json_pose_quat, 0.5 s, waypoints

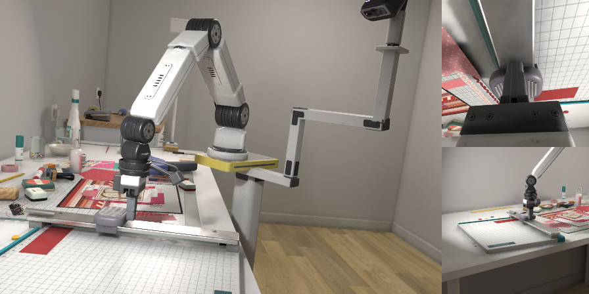R 563 154 933, 0 0 -100, 73 68 0, 0. Camera 1025 853 1209, -71 -69 -13, -70 70 11
{"arm": {"position": [0.563, 0.154, 0.933], "rotation": [0.001, -0.401, -0.916, -0.001], "gripper": 0.000}}

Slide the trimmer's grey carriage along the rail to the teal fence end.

{"arm": {"position": [0.614, 0.100, 0.933], "rotation": [0.001, -0.401, -0.916, -0.002]}}
